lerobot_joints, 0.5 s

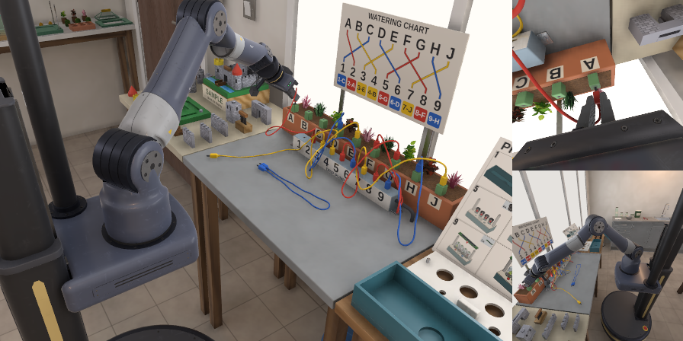R joints -29 58 56 -36 30 51, 727 300 964, 69 5 -72, -7 100 0, 12. Torso joints 518. Base. Camera -159 -787 1532, 48 70 -53, 83 -55 1
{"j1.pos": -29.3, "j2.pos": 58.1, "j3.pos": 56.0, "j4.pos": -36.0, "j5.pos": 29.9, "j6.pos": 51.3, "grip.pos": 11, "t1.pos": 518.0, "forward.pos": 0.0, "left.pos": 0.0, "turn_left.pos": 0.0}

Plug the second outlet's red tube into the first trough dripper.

{"j1.pos": -29.3, "j2.pos": 59.8, "j3.pos": 56.2, "j4.pos": -37.8, "j5.pos": 28.6, "j6.pos": 53.3, "grip.pos": 0, "t1.pos": 517.8, "forward.pos": 0.0, "left.pos": -0.1, "turn_left.pos": 0.0}
